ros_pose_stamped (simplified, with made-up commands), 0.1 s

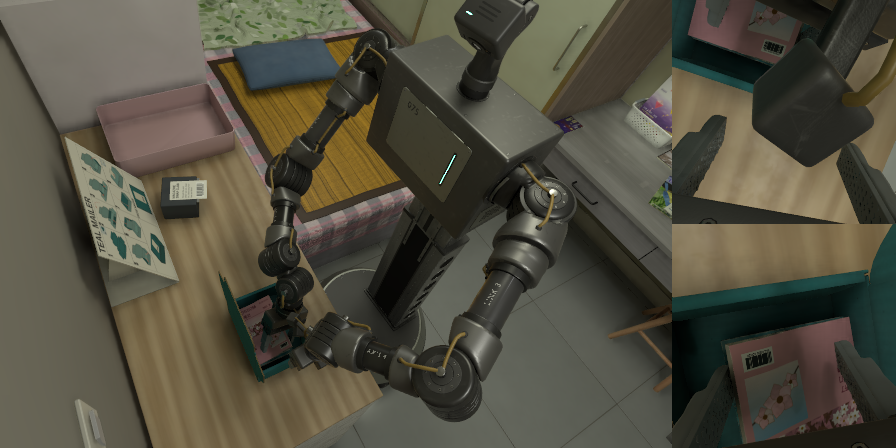R 522 68 64, 34 24 -91, 94 -6 34, 74. L 487 154 136, -1 -21 -98, -100 0 1, 84. Base. Camera 750 399 1227, -41 -40 -82, -82 56 14
right_pose: {position: {x: 0.5224, y: 0.0681, z: 0.0643}, orientation: {x: 0.699, y: 0.683, z: 0.210, w: 0.035}}
right_gripper: {position: 0.0739}
left_pose: {position: {x: 0.4869, y: 0.1545, z: 0.1359}, orientation: {x: 0.705, y: -0.702, z: 0.071, w: 0.075}}
left_gripper: {position: 0.0836}
base: {forward: 0.0000, left: 0.0000, turn_left: 0.000}

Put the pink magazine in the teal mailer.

right_pose: {position: {x: 0.5190, y: 0.0694, z: 0.0492}, orientation: {x: 0.711, y: 0.683, z: 0.166, w: -0.013}}
right_gripper: {position: 0.0784}
left_pose: {position: {x: 0.4866, y: 0.1549, z: 0.1359}, orientation: {x: 0.704, y: -0.702, z: 0.071, w: 0.075}}
base: {forward: -0.0002, left: 0.0000, turn_left: 0.000}
